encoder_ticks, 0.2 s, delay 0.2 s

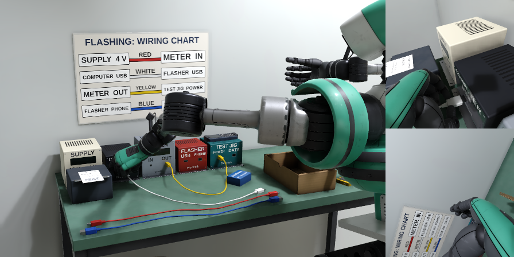R joints 117 47 -86 138 -153 74 17, 501 5 378, 61 79 11, 75 -53 -39, 96, tips 15 -12 123, 21 106 124, 4 106 125, -13 107 122, -28 104 102. L joints 109 60 -118 77 -133 63 -45, 654 516 32, 47 2 -88, -4 -100 -4, 4, tips 18 -33 107, 18 -59 108, 7 -45 63, -10 -44 56, -22 -42 50. Torso joints 173. Base. Camera -683 803 527, 90 -36 -25, -37 -93 0
3376,2586,1073,3623,307,2893,2245,96,15,-12,123,21,106,124,4,106,125,-13,107,122,-28,104,102,3284,2726,701,2925,533,2762,1534,4,18,-33,107,18,-59,108,7,-45,63,-10,-44,56,-22,-42,50,173,0,0,2048

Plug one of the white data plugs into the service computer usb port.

3376,2586,1073,3623,307,2893,2245,96,15,-12,123,21,106,124,4,106,125,-13,107,122,-28,104,102,3287,2739,701,2947,525,2766,1541,0,23,-58,90,24,-36,90,7,-45,63,-11,-44,55,-22,-42,50,173,0,0,2047
